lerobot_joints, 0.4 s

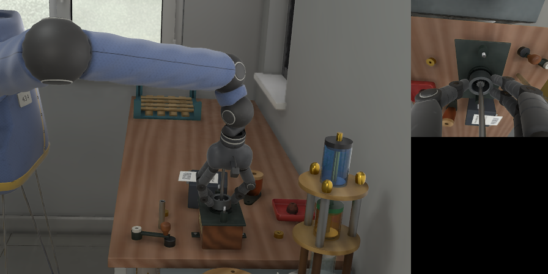R joints 121 50 -123 106 -64 30 -40, 736 -287 113, -7 30 -95, -99 -12 3, 42, tips 0 -32 176, 15 33 178, -15 33 178. Torso joints 531. Base. Camera 703 -1702 737, -1 95 -31, 100 3 6
{"j1.pos": 121.3, "j2.pos": 50.2, "j3.pos": -122.9, "j4.pos": 105.6, "j5.pos": -64.4, "j6.pos": 29.6, "j7.pos": -40.0, "grip.pos": 28, "thumb_x.pos": 0.0, "thumb_y.pos": -31.9, "thumb_z.pos": 176.1, "index_x.pos": 15.2, "index_y.pos": 32.6, "index_z.pos": 177.5, "middle_x.pos": -15.2, "middle_y.pos": 32.9, "middle_z.pos": 177.9, "t1.pos": 530.7, "forward.pos": 0.0, "left.pos": 0.0, "turn_left.pos": 0.0}

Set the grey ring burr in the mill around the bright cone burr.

{"j1.pos": 120.5, "j2.pos": 50.2, "j3.pos": -123.0, "j4.pos": 105.6, "j5.pos": -64.0, "j6.pos": 28.9, "j7.pos": -40.1, "grip.pos": 18, "thumb_x.pos": 0.0, "thumb_y.pos": -7.7, "thumb_z.pos": 168.2, "index_x.pos": 15.2, "index_y.pos": 14.4, "index_z.pos": 172.6, "middle_x.pos": -15.2, "middle_y.pos": 13.7, "middle_z.pos": 172.8, "t1.pos": 530.8, "forward.pos": 0.0, "left.pos": 0.0, "turn_left.pos": 0.0}
